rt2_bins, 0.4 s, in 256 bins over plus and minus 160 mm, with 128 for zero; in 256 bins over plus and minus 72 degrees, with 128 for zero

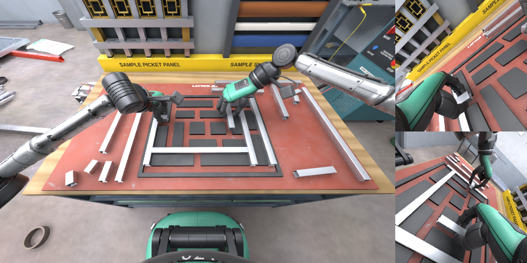R 515 -118 58, -1 0 -100, -1 100 0, 16, tips 14 31 124, 23 61 125, 6 62 125, -10 43 56, -22 42 51. L 506 130 56, 0 0 -100, -100 2 0, 15, tips 15 -31 124, 24 -62 125, 7 -62 125, -10 -42 56, -22 -41 51. Base. Head 0 41. Camera 194 0 426, 56 0 -83, 0 -100 0

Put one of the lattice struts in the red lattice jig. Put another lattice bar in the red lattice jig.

0 127 128 124 128 128 127 253 128 128 128 128 128 128 128 128 128 128 128 128 128 128 128 128 129 126 128 128 128 253 128 128 128 128 128 128 128 128 128 128 128 128 128 128 128 128 128 128 128 128
